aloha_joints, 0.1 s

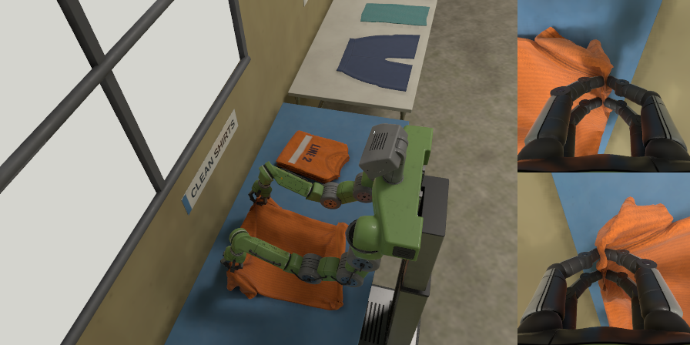R joints -3 19 26 73 136 124 -31, 653 -173 987, 33 0 -94, -93 16 -33, 0, tips 18 -10 144, 18 5 142, -18 8 143, -18 -8 143. L joints -1 15 38 63 140 119 -31, 657 192 987, 34 0 -94, 93 14 33, 0, tips 18 9 143, 18 -6 142, -18 -9 143, -18 7 143. Torso joints 773. Base. Camera 26 977 2710, 30 -58 -76, -94 -31 -13
[-0.013, 0.258, 0.664, 1.105, 2.435, 2.070, -0.549, 0.00, 0.018, 0.009, 0.143, 0.018, -0.006, 0.142, -0.018, -0.009, 0.143, -0.018, 0.007, 0.143, -0.049, 0.340, 0.458, 1.282, 2.377, 2.156, -0.541, 0.00, 0.018, -0.010, 0.144, 0.018, 0.005, 0.142, -0.018, 0.008, 0.143, -0.018, -0.008, 0.143, 0.773, 0.000, 0.000, 0.000]

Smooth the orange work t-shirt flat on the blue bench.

[0.008, 0.272, 0.612, 1.122, 2.512, 1.950, -0.502, 0.00, 0.018, -0.016, 0.128, 0.018, 0.029, 0.117, -0.018, 0.029, 0.116, -0.018, -0.031, 0.116, -0.058, 0.360, 0.406, 1.285, 2.445, 2.022, -0.467, 0.00, 0.018, 0.017, 0.127, 0.018, -0.030, 0.116, -0.018, -0.029, 0.117, -0.018, 0.030, 0.116, 0.773, 0.000, 0.000, 0.000]
